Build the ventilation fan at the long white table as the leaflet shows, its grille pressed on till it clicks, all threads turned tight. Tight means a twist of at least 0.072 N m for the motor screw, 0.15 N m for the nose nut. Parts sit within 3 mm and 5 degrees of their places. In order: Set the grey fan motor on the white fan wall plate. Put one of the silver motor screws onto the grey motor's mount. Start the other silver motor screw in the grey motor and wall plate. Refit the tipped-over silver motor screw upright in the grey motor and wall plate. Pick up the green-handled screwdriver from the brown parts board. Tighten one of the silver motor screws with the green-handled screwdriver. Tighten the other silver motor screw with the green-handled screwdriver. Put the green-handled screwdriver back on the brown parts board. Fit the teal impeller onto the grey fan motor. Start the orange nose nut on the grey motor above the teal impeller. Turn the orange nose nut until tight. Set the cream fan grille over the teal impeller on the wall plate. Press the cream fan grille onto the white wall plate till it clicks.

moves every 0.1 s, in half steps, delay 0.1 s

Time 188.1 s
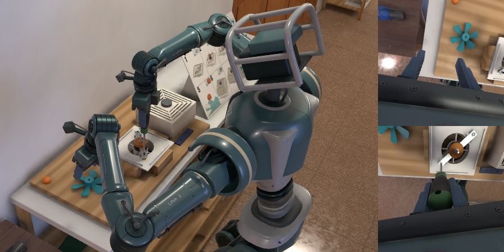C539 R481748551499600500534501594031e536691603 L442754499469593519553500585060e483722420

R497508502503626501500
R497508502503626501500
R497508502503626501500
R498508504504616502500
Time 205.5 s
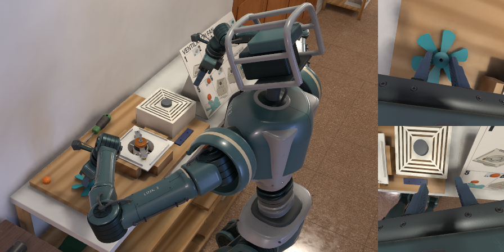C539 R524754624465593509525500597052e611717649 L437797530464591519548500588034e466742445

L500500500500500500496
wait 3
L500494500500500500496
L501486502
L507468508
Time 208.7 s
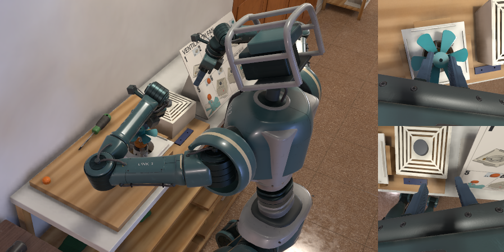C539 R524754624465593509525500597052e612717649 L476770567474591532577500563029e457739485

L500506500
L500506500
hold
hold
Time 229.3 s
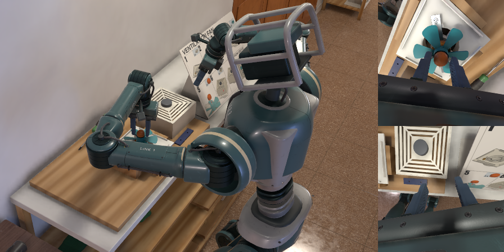C539 R524754624465593509525500597052e612716649 L477775567500600500401499513036e457727494

L500500500500426500500
L500500500500390500500
L500500500499380498500
L503500501499378498500
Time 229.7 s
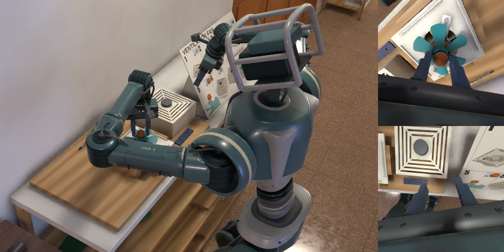C539 R524754624465593509525500597052e612717649 L476775567499600500405499468036e457726494

L503500501499376498500
L500500500500378500500
L500500500500376500500
L500500500499378498500
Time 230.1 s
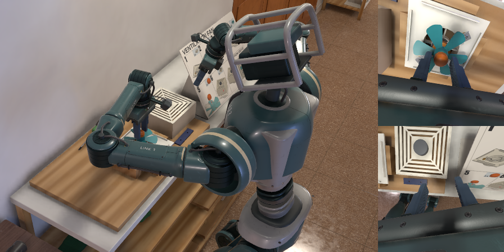C539 R524754624465593509525500597052e612717649 L477775567499600500465499407036e457726494

L501500502499376498500
L501500502499376498500
L500500500500376500500
L500500500500378500500
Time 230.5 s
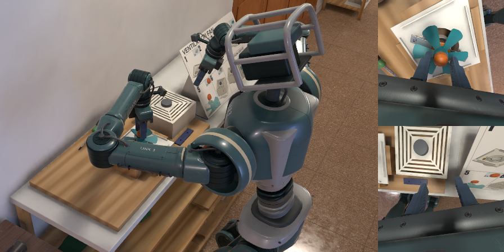C539 R524754624465593509525500597052e612717649 L477775567500600499550499413036e457727495

L498500501499378498500
L498500501499378498500
L500500500499376498500
L500500500498376501500
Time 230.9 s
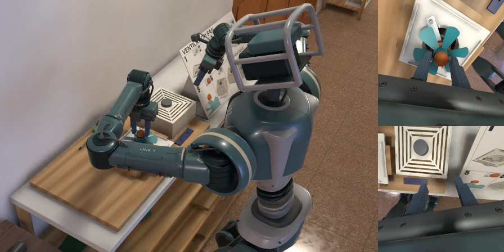C539 R524754624465593509525500597052e612717649 L477775567501600500599499483036e457728494

L500500500498376501500
L498500501500378500500
L497500499500378500500
L499500498499376498500
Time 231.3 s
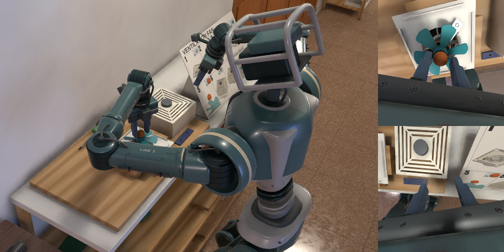C539 R524754624465593509525500597052e612717649 L477775567501600500575499566036e457729494

L500500500499378498500
L500500500499378498500
L500500500500376500500
L502500499500376500500
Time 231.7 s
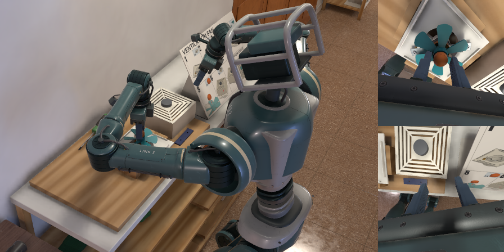C539 R524754624465593509525500597052e612717649 L476775567501600501497499600036e457730494

L502500499499378498500
L500500500499404498496
L500500500500450500500
L500500500500486500496
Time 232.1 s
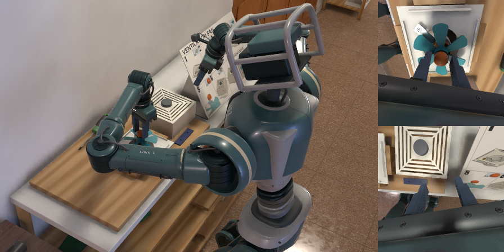C539 R524754624465593509525500597052e612717649 L477775567500600501424499565032e458731494

hold
L500500500500500500496
hold
L500500500500500500496
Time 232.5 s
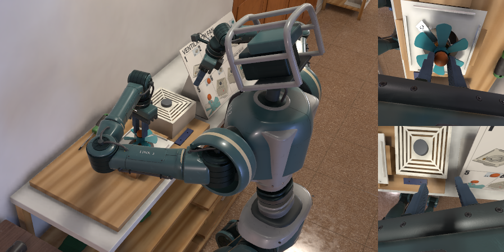C539 R524754624465593509525500597052e612717649 L477775567500600501420499560026e458731494

hold
L500500500500526500496
L500500500500574500500
L500500500501610502500
L500500500501622502500
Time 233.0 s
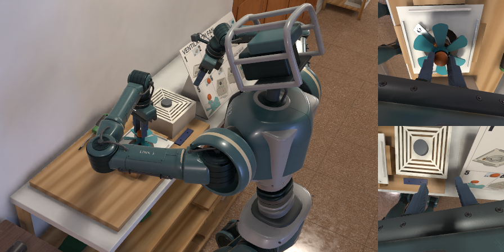C539 R524754624465593509525500597052e612717649 L477775567500600501436499577025e458731494

L500500500501624502500
L501500502501622502500
L501500502501624502500
L501500502501624502500
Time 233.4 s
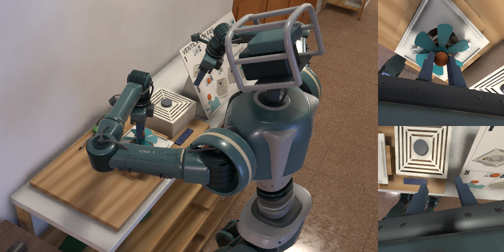C539 R524754624465593509525500597052e612717649 L477775567500600500529500596025e458730494

L501500502502624499500
L501500502502624499500
L500502500502622499500
L500502500503622501500
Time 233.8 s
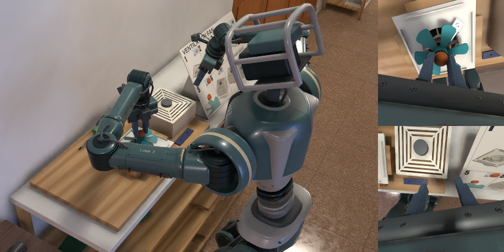C539 R524754624465593509525500597052e612717649 L477775567501600500588499547025e458729495

L500502500501622502505e499492498
L502502499500624500500
L502502499500624500500
L502502499500624500500
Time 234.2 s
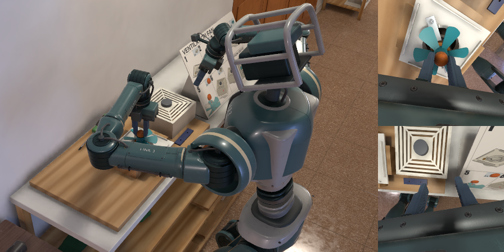C539 R524754624465593509525500597052e612717649 L477775567501600499593499462025e457728495

L500502500501622502500
L500502500501622502500
L500502500501624502500
L500502500500624500500
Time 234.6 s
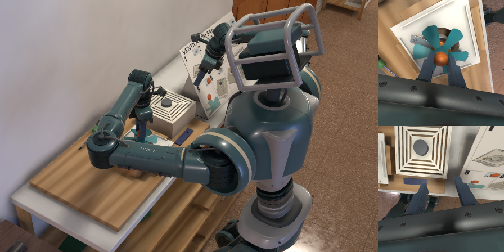C539 R524754624465593509525500597052e612717649 L477775567500600499529499404025e457728495

L500502500500624500500
L500502500500622500500
L499502498500622500500
L500502500503624501500
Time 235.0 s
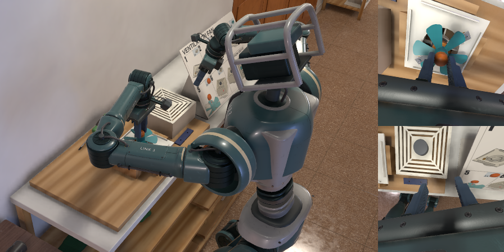C539 R524754624465593509525500597052e612717649 L477775567499600499445499417025e457727495

L500502500503624501500
L500502500500624500500e499490498
L500502500500598500500
L500502500500550500500
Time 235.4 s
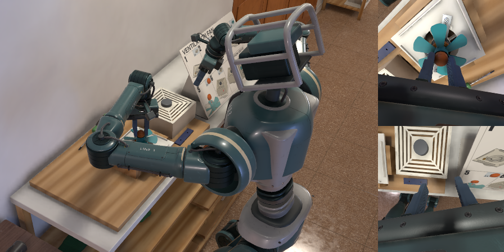C539 R524754624465593509525500597052e612717649 L477775567499600500400499490025e457726494

hold
hold
L500500500500500500511
hold
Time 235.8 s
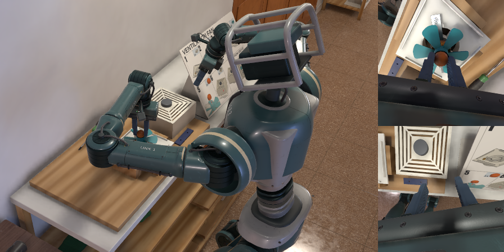C539 R524754624465593509525500597052e612717649 L477775567499600501401499512025e457726494

hold
L500500500
L500500500500492500500
L500500500500450500500
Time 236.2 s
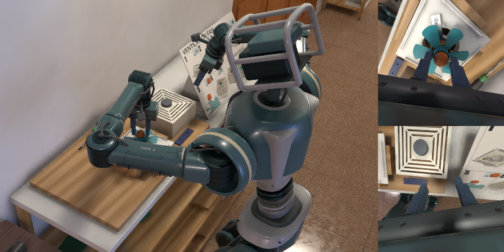C539 R524754624465593509525500597052e612717649 L477776567499600501401499513036e457726494

L500500500500406500500
L500500500499382498500
L500500500499376498500
L500500500499376498500
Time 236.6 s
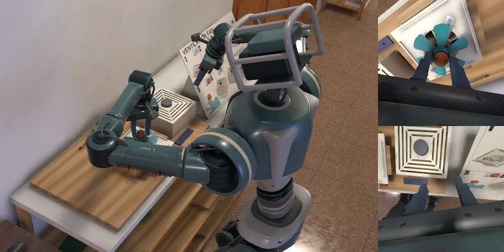C539 R524754624465593509525500597052e612717649 L477776567499600500409499458036e457726494

L502500499500376500500
L500500500500378500500
L501500502499378498500
L501500502499376498500
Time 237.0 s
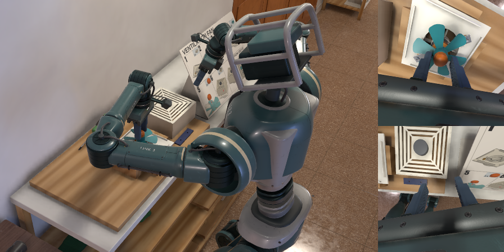C539 R524754624465593509525500597052e612717649 L477776567499600500475500403036e457727494

L500500500499376498500
L500500500500378500500
L498500501500376500500
L501500502499376498500
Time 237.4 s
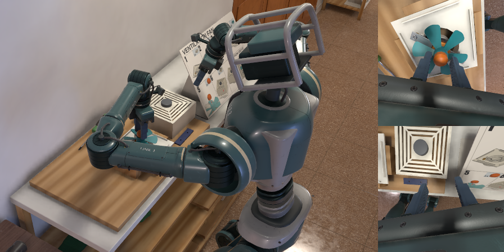C539 R524754624465593509525500597052e612717649 L477776567500600499559499419036e457728494

L500500500499376498500
L500500500497376499500
L498500501498378501500
L498500501500378500500
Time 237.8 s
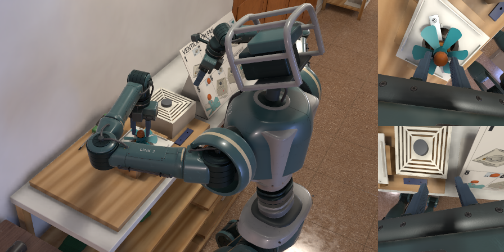C539 R524754624465593509525500597052e612717649 L477775567501600500600499495036e458729494

L500500500500376500500
L499500498499378498500
L500500500499378498500
L500500500500376500500
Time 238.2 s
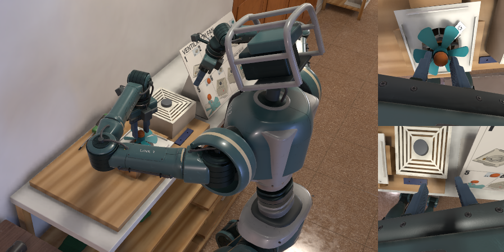C539 R524754624465593509525500597052e612717649 L477776567501600500567499574036e458730494

L500500500500376500500
L499500498499378498500
L499502498499376498500
L500502500499376498500
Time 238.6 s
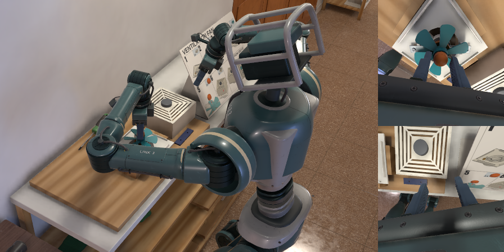C539 R524754624465593509525500597052e612717649 L476775567500600501485499599036e458731494

L500500500500386500496e500496504
L500498500500426500500
L500498500500472500496
hold
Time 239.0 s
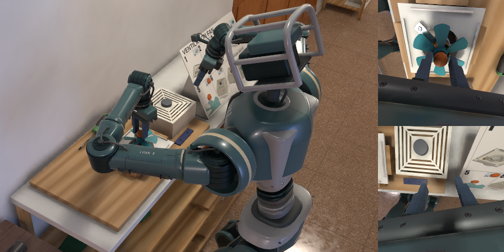C539 R524754624465593509525501597052e612717649 L476776567499600501422499562032e458731494

L500502500500500500496
hold
L500502500500500500496
hold
L500502500500508500496
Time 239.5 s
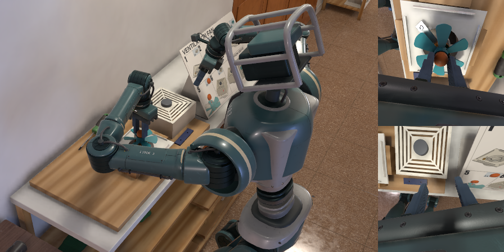C539 R524754624465593509525500597052e611717648 L476775567499600501420499560026e458731494

L500502500500550500500
L500502500500594500500
L500502500500618500500
L500502500501622502500
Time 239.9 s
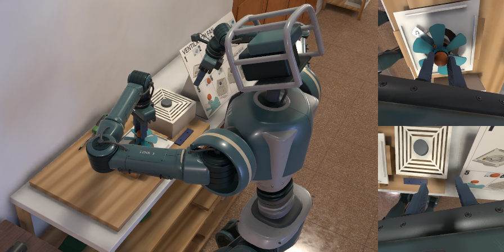C539 R524754624465593509525500597052e611717649 L476775567500600501445499583026e457731494

L501502502501622502500
L501502502501624502500
L501502502500624500500
L500502500500624500500
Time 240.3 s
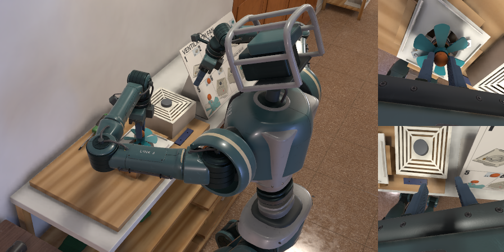C539 R524754624465593509525500597052e611717649 L476776567501600500540499592026e458730494

L500502500501622502500
L502502499503622501500
L502502499502624499500
L502502499500624500500e500492500
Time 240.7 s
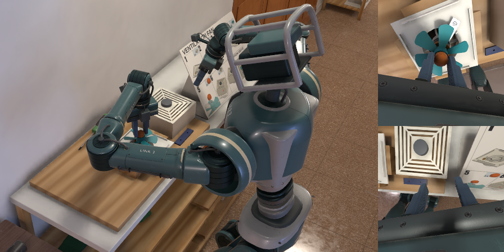C539 R524754624465593509525500597052e612717649 L477776567501600500592499538026e457729494

L502502499500622500500
L502502499500624500500
L500502500501624502500
L500502500501624502500
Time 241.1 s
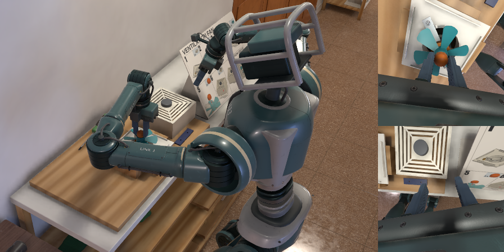C539 R524754624465593509525500597052e612716649 L477776567501600499588499453026e458728495

L500502500501622502500
L499502498501624502500
L499502498501624502500
L499502498500622500500
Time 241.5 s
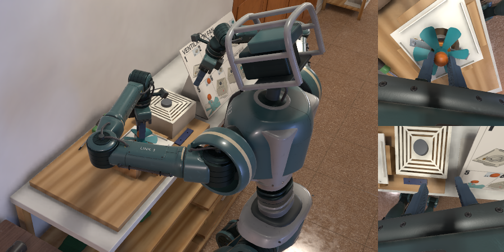C539 R524754624465593509525500597052e612716649 L477776567500600499518499402026e458728495

L499502498500624500500
L500502500500622500500
L500502500501622502500
L498502501503622501500
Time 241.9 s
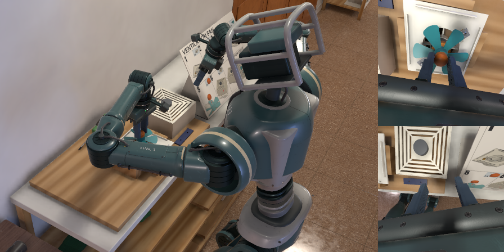C539 R524754624465593509525500597052e612716649 L477776567499600499435499424026e457727494

L498502501500626500500
L498502501500616500500
L498502501500574500500
hold
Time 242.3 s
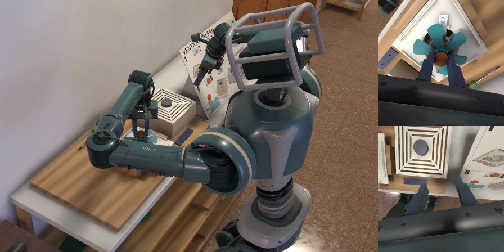C539 R524754624465593509525500597052e612716649 L477776567499600500400499500026e457727494

hold
L500502500500500500500
L500502500500500500510
hold
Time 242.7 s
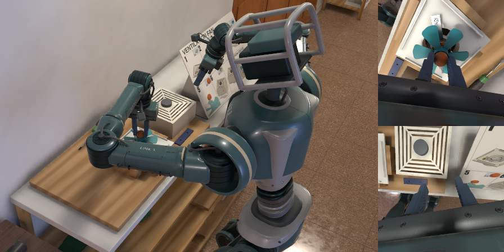C539 R524754624465593509525500597052e612716649 L477776567499600500401499513026e457727494

hold
hold
L498498501501492502500
L498498501500456500500
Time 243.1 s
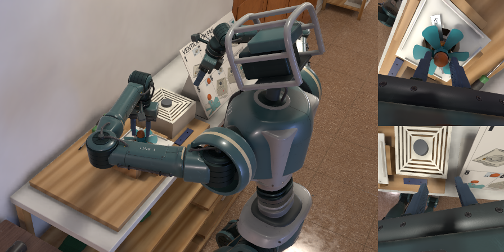C539 R524754624465593509525500597052e612716649 L477776567499600500401499512036e457727494

L500500500500416500500
L502500499500396500500
L502500499500392500500e499496498
L500500500499392498500
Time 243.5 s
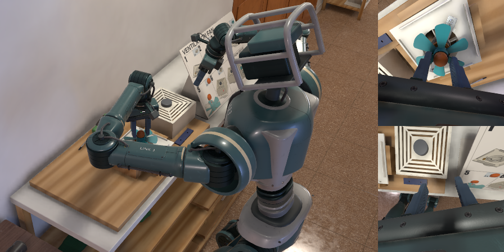C539 R524754624465593509525500597052e612716649 L477776567499600500411499455036e457727494

L500500500499390498500
L501500502500390500500
L501500502500390500500
L500500500500390500500
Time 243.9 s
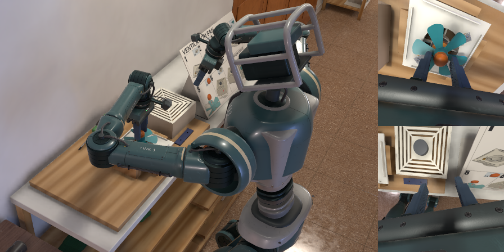C539 R524754624465593509525500597052e612717649 L477776567499600499469499405036e457727494

L500500500499392498500
L500500500499392498500
L501500502500390500500
L501500502500390500500
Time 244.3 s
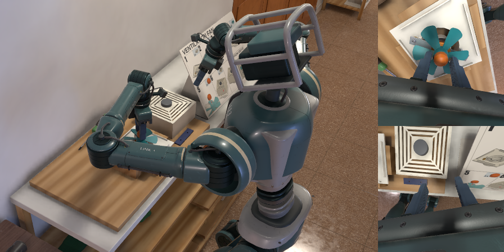C539 R524754624465593509525500597052e612717649 L477776567500600499545499411036e457728495

L500500500500392500500
L500500500500392500500
L500500500500398500496
L500500500500434500500
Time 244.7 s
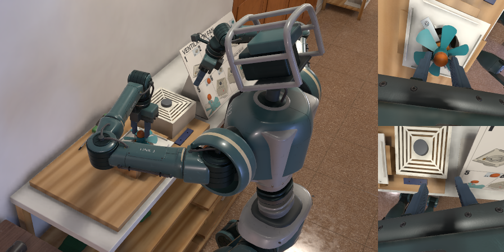C539 R524754624465593509525500597052e612717649 L477776567501600500597499476032e457729495

L500500500500474500496
hold
L500500500500500500496
hold
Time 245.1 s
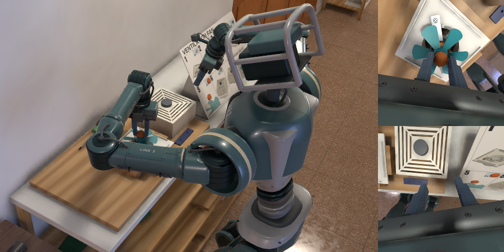C539 R524754624465593509525500597052e612717649 L477776567501600500599499488026e457729494

L500500500500500500496
hold
L500500500500508500496
L500500500500544500500
L500500500500584500500
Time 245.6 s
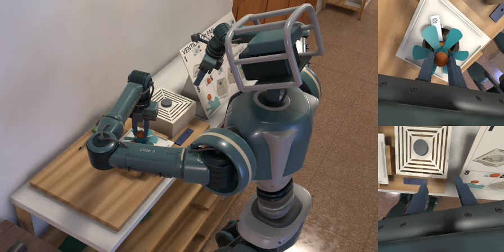C539 R524754624465593509525500597052e612717649 L477776567501600500597499476026e457729494

L500500500500606500500
L500500500500610500500
L500500500500610500500
L499500498501612502500
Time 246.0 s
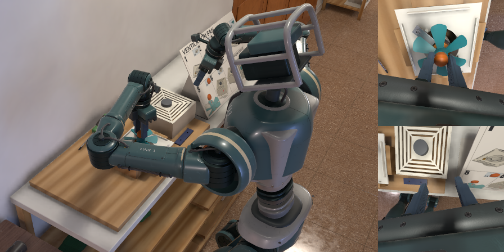C539 R524754624465593509525500597052e612717649 L477776567500600499560499420026e458728495

L499500498501610502500
L499500498501610502500
L500500500500612500500
L500502500500612500500
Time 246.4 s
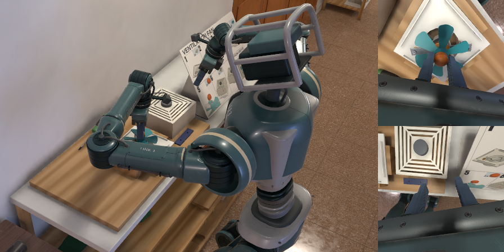C539 R524754624465593509525500597052e612717649 L477776567499600499486499401026e457728495

L498502501502610499500e499490498
L498502501502610499500
L500500500501612502500
L499500498501606502500
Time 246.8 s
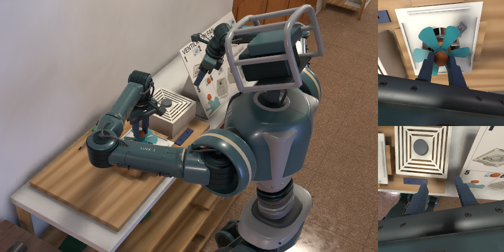C539 R524754624465593509525500597052e611717649 L477776567499600500420499441026e457726494

L500500500500568500505
L500500500500528500500
hold
L500500500500504500500
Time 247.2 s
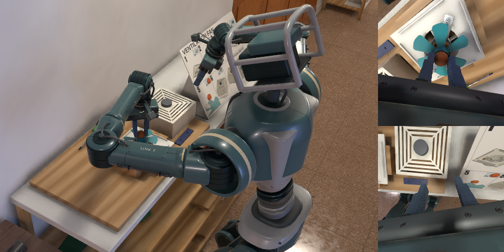C539 R524754624465593509525500597052e611717649 L477776567499600500403499476025e457726494

hold
hold
L500500500500502500515
hold
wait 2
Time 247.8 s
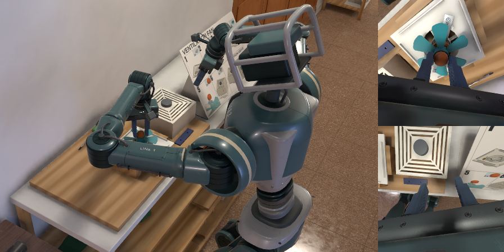C539 R524754624465593509525500597052e611717649 L477776567499600500403499476034e457726494

hold
hold
R480506493 L500482500
R458512487501498502504 L498462497500498500500
R437518479501496502500 L489448477501478502500
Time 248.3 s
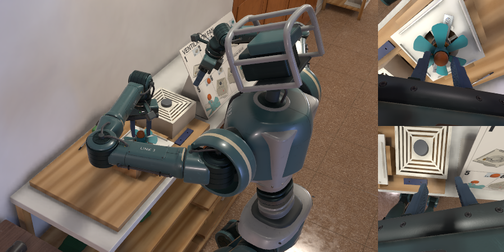C539 R523755624465593509525500597052e610717649 L477775567499600500403499477040e457726494

R423522475502494503500e423494503 L479448457502454503500
R416526470500492504500 L473458446505428504500
R411524471501492506500 L472472444507410505500
R414524471501494506500 L473482446509400504500
